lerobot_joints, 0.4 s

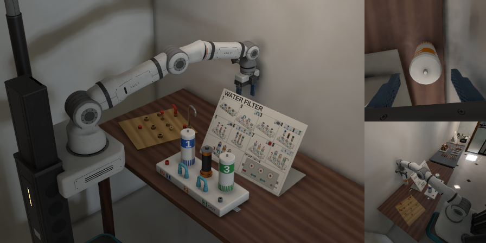R joints 11 69 34 0 77 79, 801 -147 181, -1 0 -100, 100 -1 -1, 80. Torso joints 538. Base. Camera -796 -1515 1375, 56 63 -54, 75 -67 0
{"j1.pos": 11.2, "j2.pos": 69.4, "j3.pos": 33.9, "j4.pos": -0.1, "j5.pos": 77.0, "j6.pos": 79.2, "grip.pos": 73, "t1.pos": 538.1, "forward.pos": 0.0, "left.pos": 0.0, "turn_left.pos": 0.0}

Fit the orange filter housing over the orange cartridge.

{"j1.pos": 11.1, "j2.pos": 71.6, "j3.pos": 35.1, "j4.pos": -0.1, "j5.pos": 73.6, "j6.pos": 76.8, "grip.pos": 73, "t1.pos": 538.1, "forward.pos": -0.1, "left.pos": 0.0, "turn_left.pos": 0.0}
